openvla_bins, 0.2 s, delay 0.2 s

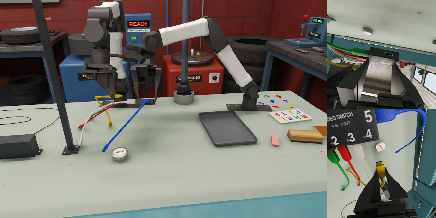R -161 -48 761, -3 100 3, 4 3 -100, 19. L -61 -37 862, 0 80 -60, 100 0 -1, 60. Camera 493, -1 -89 -46

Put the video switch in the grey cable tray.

128 128 127 127 128 128 30 128 128 128 128 127 128 168
